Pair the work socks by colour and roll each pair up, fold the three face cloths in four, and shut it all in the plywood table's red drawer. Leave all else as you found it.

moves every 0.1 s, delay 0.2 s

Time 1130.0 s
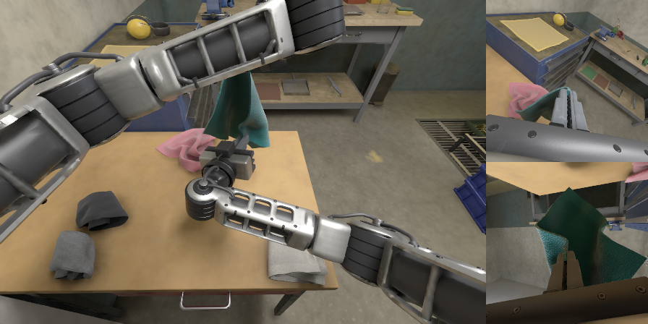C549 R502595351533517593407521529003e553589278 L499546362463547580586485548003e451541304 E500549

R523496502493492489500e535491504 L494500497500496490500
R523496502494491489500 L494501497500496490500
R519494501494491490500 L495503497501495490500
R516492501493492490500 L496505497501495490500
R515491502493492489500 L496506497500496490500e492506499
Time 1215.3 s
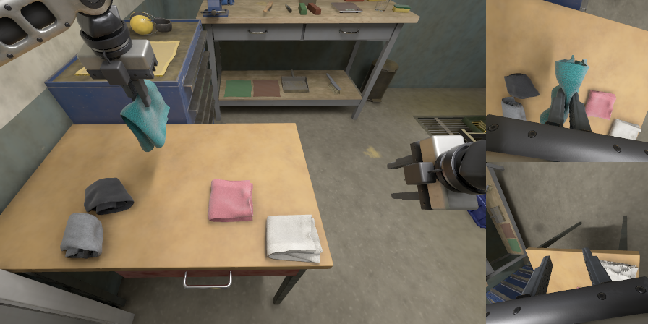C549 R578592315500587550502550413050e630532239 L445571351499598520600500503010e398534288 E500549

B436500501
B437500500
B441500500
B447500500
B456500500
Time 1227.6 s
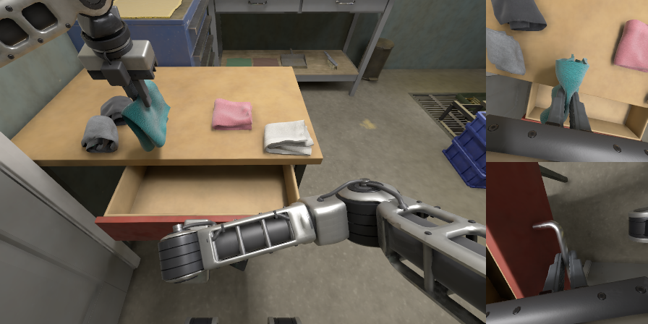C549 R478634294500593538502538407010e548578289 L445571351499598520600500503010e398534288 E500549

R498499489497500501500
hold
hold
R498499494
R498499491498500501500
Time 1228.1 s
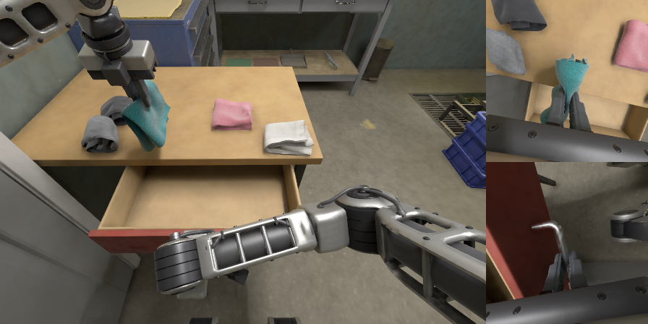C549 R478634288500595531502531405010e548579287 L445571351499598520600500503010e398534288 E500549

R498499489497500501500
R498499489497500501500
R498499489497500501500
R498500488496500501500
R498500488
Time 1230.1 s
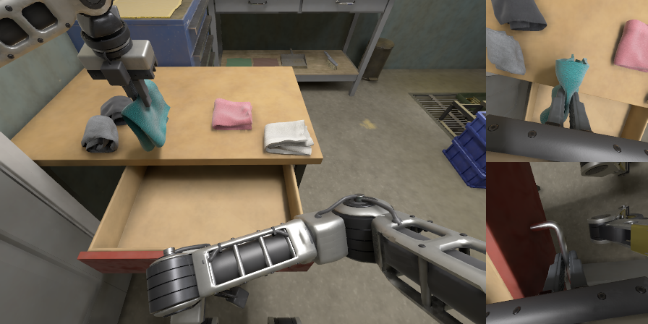C549 R478634275500598519502519402010e547582285 L445571351499598520600500503010e398534288 E500549

R497500488496500501500
R497500488
R497500489497500501500
R496500488497500501500
R496500488496500502500
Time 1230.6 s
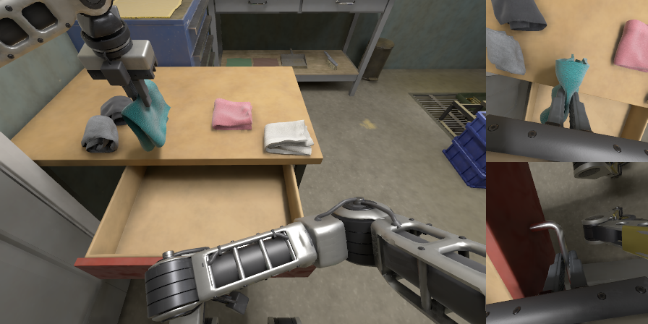C549 R478634272500599516502516401010e547583284 L445571351499598520600500503010e398534288 E500549

R496500488496500502500
R496500489
R496500488497500501500
R496500488496500501500
R496500490
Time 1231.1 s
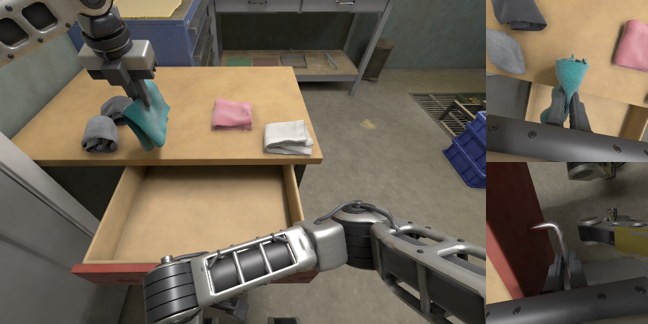C549 R478634269500599513502513401010e546584283 L445571351499598520600500503010e398534288 E500549

hold
hold
R496501495498499503511
R497501496
R499501498499500502500
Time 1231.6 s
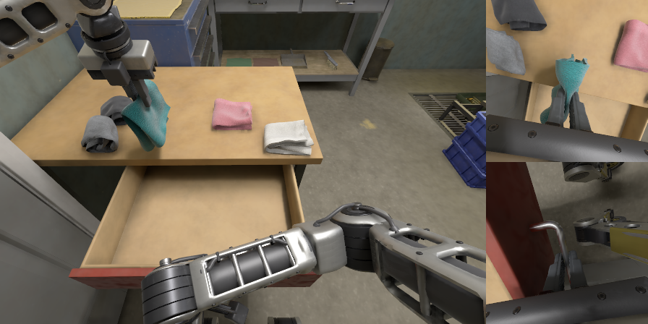C549 R478634267501599511502511401010e546584282 L445571351499598520600500503010e398534288 E500549

R500498500
R500488499
R500477497
R500472496e494491508
R502471497500499501503e495482516
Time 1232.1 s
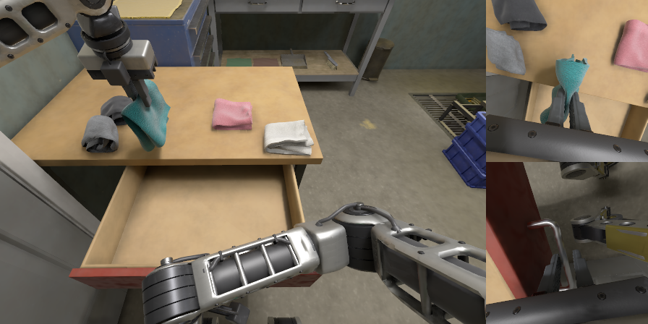C549 R477631266498600509502509400021e547584283 L445571351499598520600500503010e398534288 E500549

R511473504501495503500e509473526
R522476512502491505500e527472526
R527477516502489507500e539478518
R526477516502489508504e544481512
R526477516502489508500e545481507
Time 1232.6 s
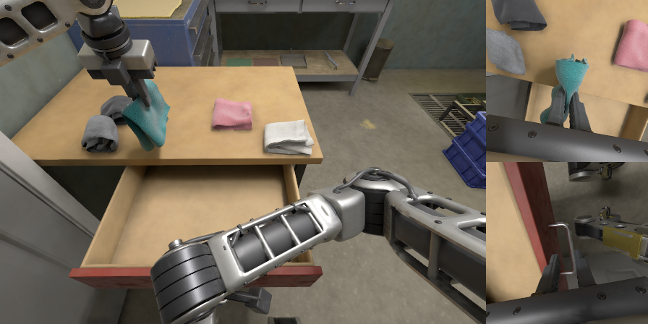C549 R482617267493599510509511401024e551574292 L445570351499598520600500503010e398534288 E500549

R526477516502489507500
R526477515502488507500
R526478516503488506505
R529482522503487502500
R532487528503486497503
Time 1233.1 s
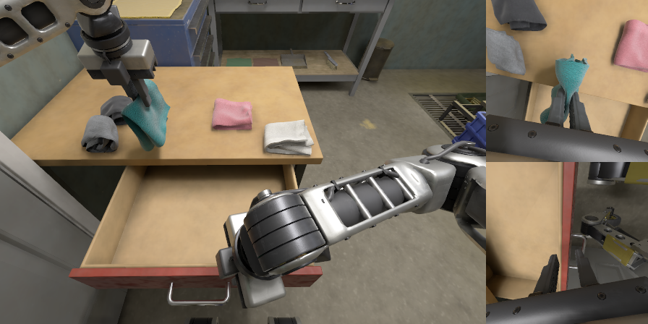C549 R498603277475596511530518406033e576563296 L445570351499598520600500503010e398534288 E500549

R534490531504485494500
R534491532504484494503
R534490531504484494500
R534490531504484494503
R534490531504484494500
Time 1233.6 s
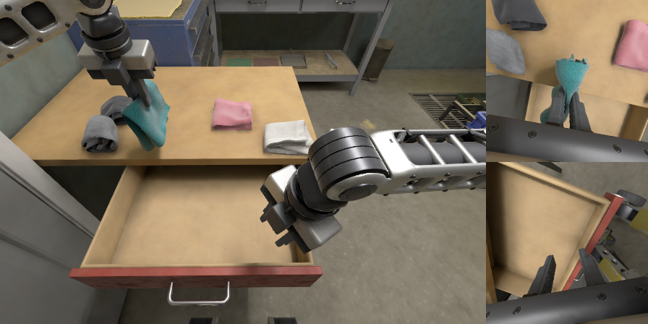C549 R514597290477597510553521418039e598550290 L445570351499598520600500503010e398534288 E500549

R534490532504484494503
R534489532504484494500
R534489531504484494503
R534490531504484494500
R534490532504484494503
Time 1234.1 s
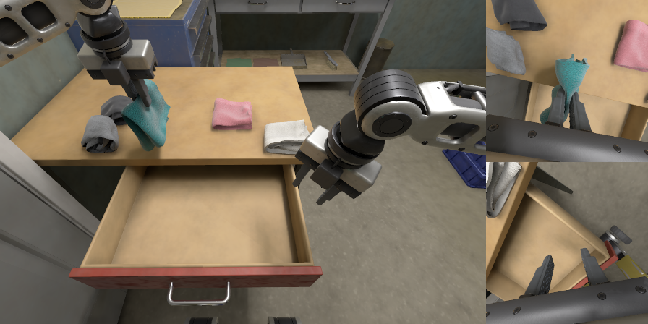C549 R534590309485598512578519441048e610541282 L445570351499598520600500503010e398534288 E500549

R534490532504484493500
R534489531505484493503
R533489531505484494500
R534490532504484494503
R533490532504484494500
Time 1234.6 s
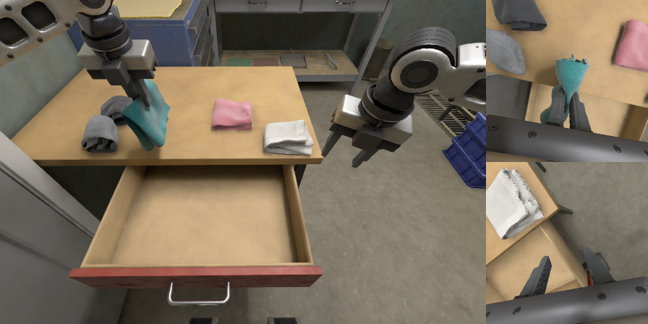C549 R552585326492598516594513468054e615536277 L445570351499598520600500503010e398534288 E500549

R533489532504484494503
R534489532504484494500e500491501
R531490530504485494500
R519494518503491496500
R506498506
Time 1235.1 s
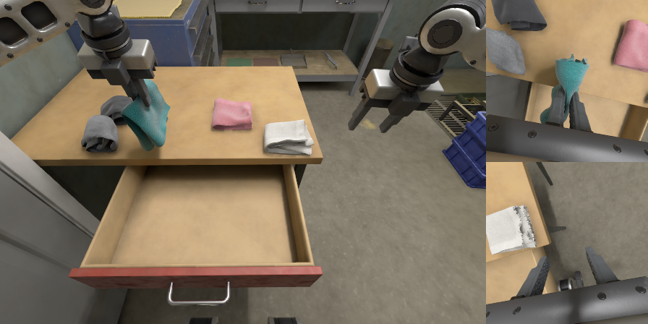C549 R570579344497598521600504497060e616533276 L445570351499598520600500503010e398534288 E500549

hold
R500500500
R500500500
L508501492499500500500
L519502481498500498500
L525502475498500497500
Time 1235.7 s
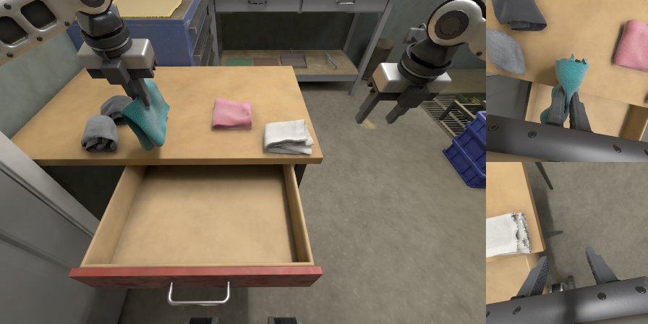C549 R573578347498597523600502503060e616532276 L445570351499598520600500503010e398534289 E500549

L526503474498500497500
L526503474498500497500
L526502474498500497500
L527502474497500497500
L527503473497500497500
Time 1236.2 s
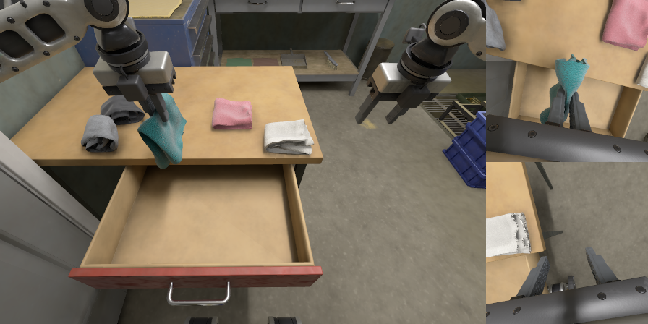C549 R573578347498597523600502502060e616532276 L458571338504598517600495503010e398536289 E500549

L526503474498500497500e506502504
L526503474498500496500e506501504
L527503474497500496500
L527503474497500496500
L528505478498501496500
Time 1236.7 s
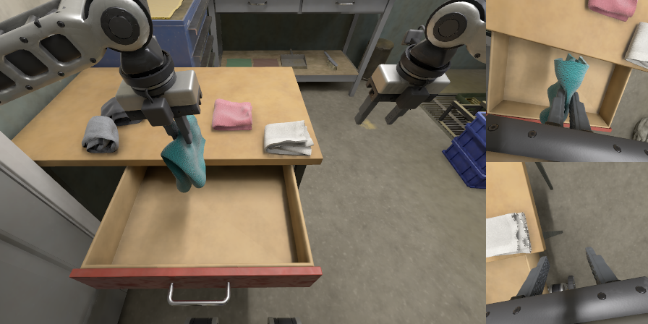C549 R573578347498597523600502502060e616532276 L473574323510599513599489503010e402538291 E500549

L529510484498501495500
L529513487497501494500
L530514488497500494500
L530514488497500494500
L530514488497501493500
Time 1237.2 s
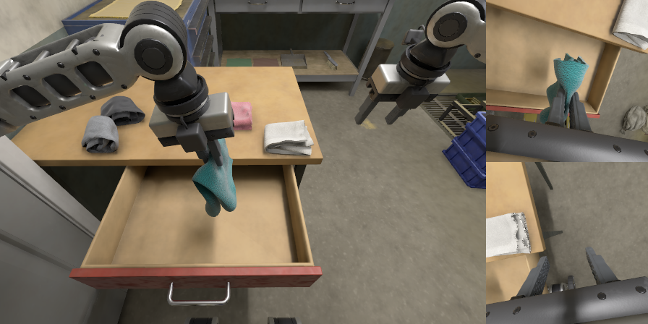C549 R573578347498597523600502502060e616532276 L488578313519598508598481502010e409542295 E500549

L530513488497501493500
L530513488498500494500
L530513488498500494500
L530514488497501494500
L523518492498501493500
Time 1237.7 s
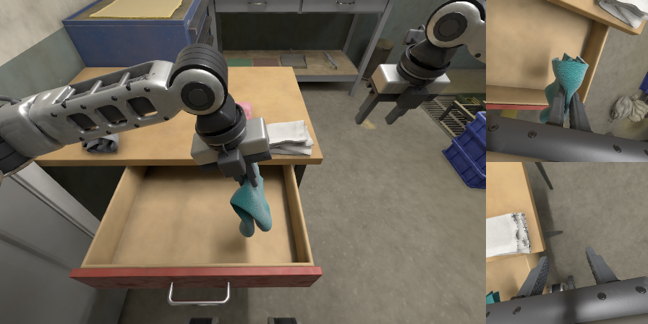C549 R573578347498597523600502502060e616532276 L505586307529596503596471502009e418549298 E500549

L513525497500500492500
L506530499500500491500
L505531500500500491500
L506531500500500492500
L506530500501500492500
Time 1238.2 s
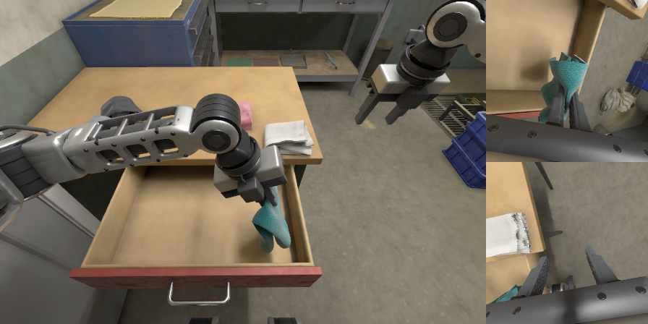C549 R573578347498597523600502502060e616532276 L514598304541591501591459502009e421559296 E500549

L503521500501500494500
L501509500
hold
hold
hold
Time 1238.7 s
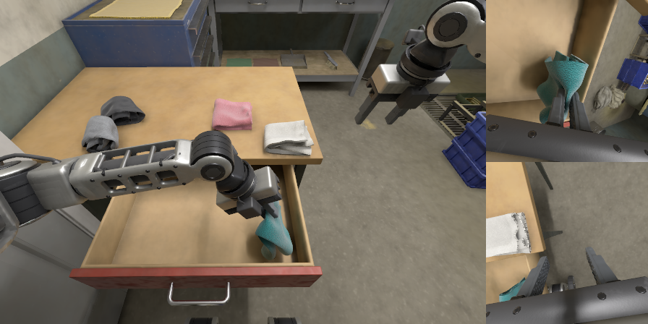C549 R573578347498597523600502502060e616532276 L516609304549587501587451502009e418567290 E500549

L500499500500500499500
hold
hold
hold
hold
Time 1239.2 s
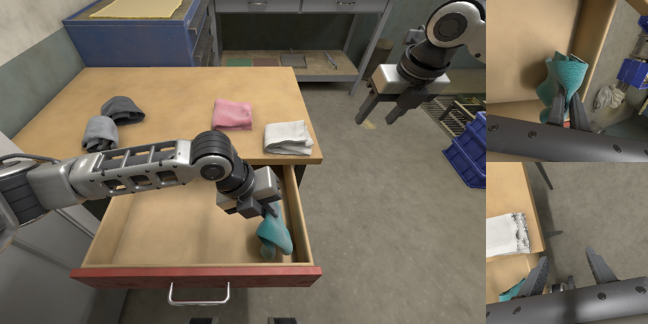C549 R573578347498597523600502502060e616532276 L516609304550587501587450502009e418567290 E500549

hold
hold
hold
hold
hold
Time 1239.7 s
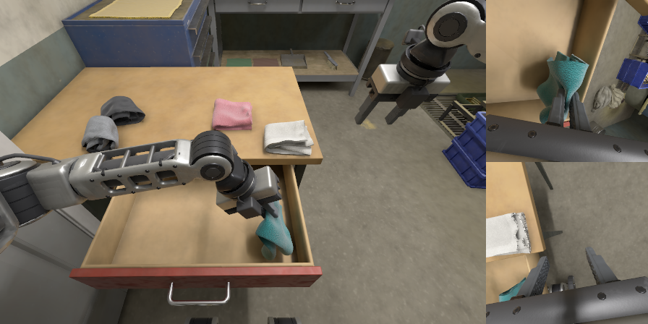C549 R573578347498597523600502502060e616532276 L516609304550587501587450502009e418567290 E500549

hold
hold
hold
hold
hold
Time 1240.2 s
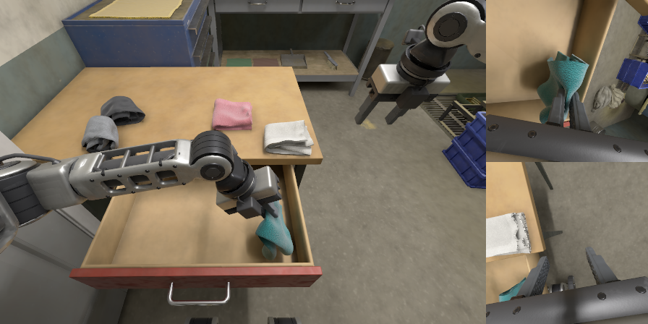C549 R573578347498597523600502502060e616532276 L516609304550587501587450502009e418567290 E500549

hold
hold
L504503500500500496500
L507505499500500493500
L508506499500500492500
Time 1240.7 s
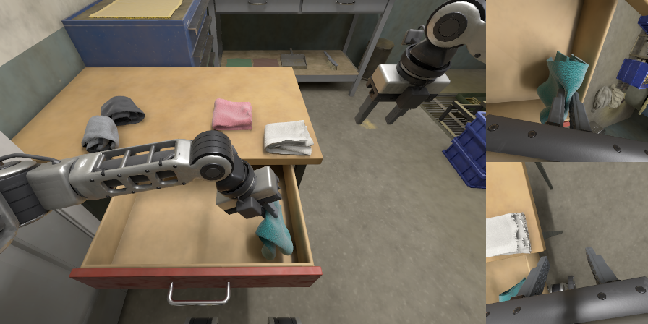C549 R573578347498597523600502502060e616532276 L516609304550586501586450502009e418567290 E500549

L508506499500500492500
L504508499500500493500
L500510499500500494500
L497510500500500495500
L496510500500500495500
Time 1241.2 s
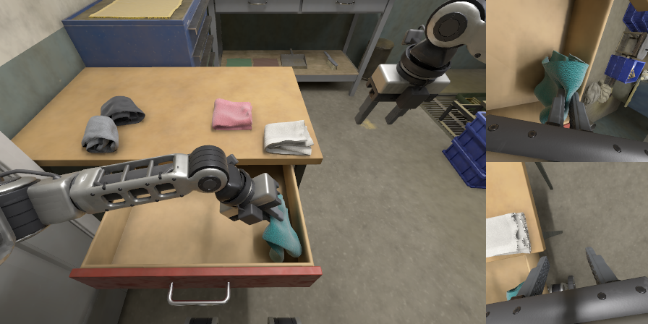C549 R573578347498597523600502502060e616532276 L519613304561579501579439502009e416572286 E500549

L493508499500500496500
L489507499500500497500
L487506500500500497500
L487506500499500497500
L487506500500500497500
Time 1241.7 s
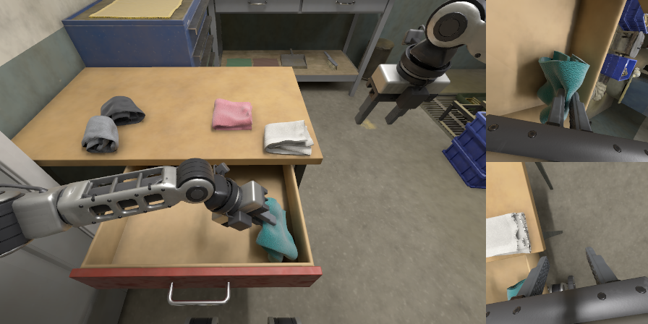C549 R573578347498597523600502502060e616532276 L515618304566575501575434502009e411574281 E500549

L487506500500500497500
L486506499
L487506500500500498500
L493503500
L497501500
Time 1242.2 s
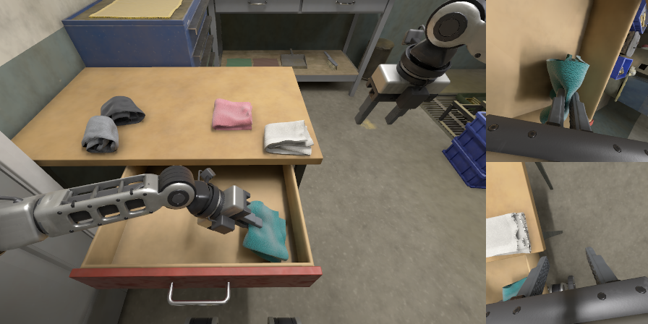C549 R573578347498597523600502502060e616532276 L508621303569572501572431502009e404573276 E500549

hold
hold
hold
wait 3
L499506500500500500500
L496513499500500501500
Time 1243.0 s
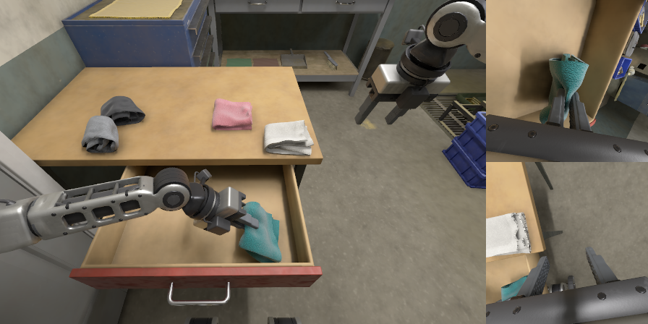C549 R573578347498597523600502502060e616532276 L507622303570572501572430502009e402573275 E500549

L495516499500500502500
L495515500500500502500
L497514500500500502500
L499512500500500502500
L500512500500500502500
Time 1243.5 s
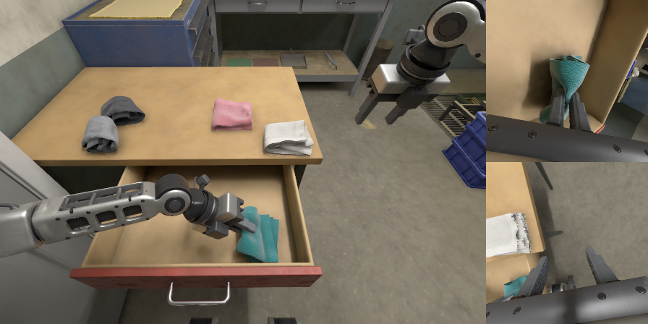C549 R573578347498597523600502502060e616532276 L505627303568573501573432502009e403574274 E500549

L500511500500500502500
L499507500
hold
L499501500500500501500
hold
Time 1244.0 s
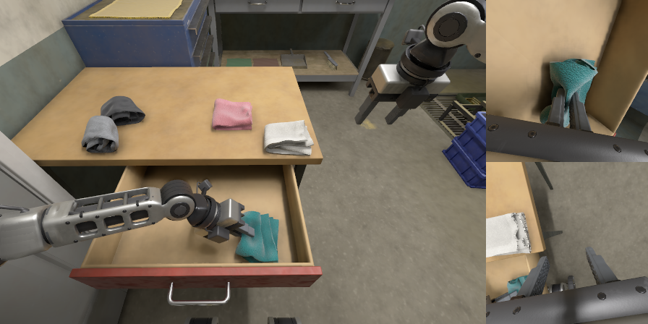C549 R573578347498597523600502502060e616532276 L504633303565576501576435502009e404576274 E500549

hold
hold
L501502500
L501505500
L500506499
L500506500
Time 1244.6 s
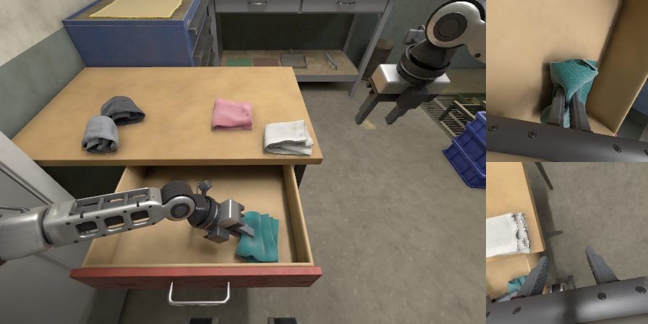C549 R573578347498597523600502502060e616532276 L504634303565576501576435502010e404576274 E500549

L499507500
L500507500
L500507500
L499508499
L500500500500500500500
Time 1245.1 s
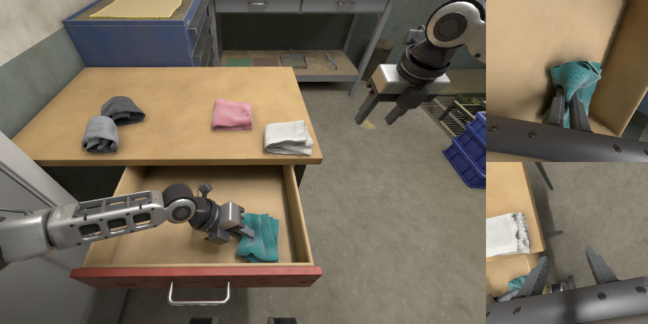C549 R573578347498597523600502502060e616532276 L505636303565576501576435502010e405577274 E500549

L499499500500500501500
hold
hold
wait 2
L494501499500500502500
L489500499500500503500
